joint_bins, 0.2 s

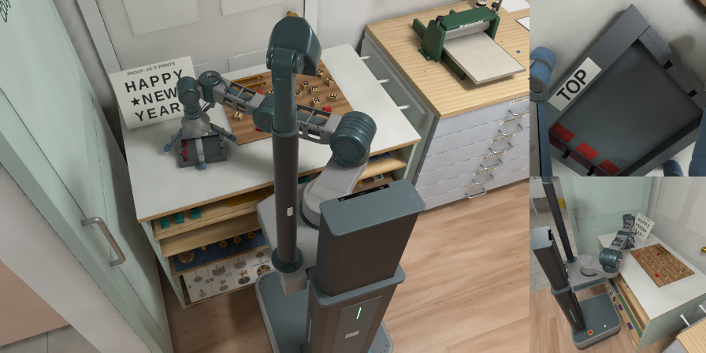R joints 48 -95 83 6 -39 90 -87, 502 301 18, 0 0 -100, -99 13 0, 160, tips 0 -94 157, 121 0 140, 0 94 157, -122 0 140. Torso joints 584. Base. Camera -624 350 1206, 60 -15 -78, -30 -95 -5

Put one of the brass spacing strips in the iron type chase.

128 128 127 129 128 128 128 255 128 128 128 128 128 128 128 128 128 128 128 128 128 128 128 128
